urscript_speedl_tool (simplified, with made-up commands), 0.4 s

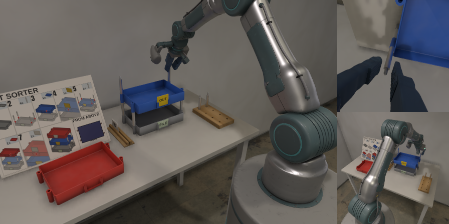R 0 448 1224, -25 84 48, -88 0 -47, 25. Camera 1465, 0 49 87, 100 0 0

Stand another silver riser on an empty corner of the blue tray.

speedl(in_tool([0.009, -0.040, -0.098, 0.00, 0.03, 0.00]), a=5)
rq_move(185)
